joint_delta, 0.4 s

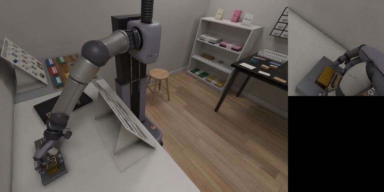R joints 108 47 -43 84 -34 32 89, 303 -655 842, 41 -1 -91, 7 -100 4, 34, tips 8 5 104, 13 68 105, 5 36 62, -8 34 55. Torso joints 817. Base. Camera 705 -529 1416, -60 49 -63, 61 79 4

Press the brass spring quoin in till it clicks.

R517442488575556491491495t504505500i500500500m500500499r500500500
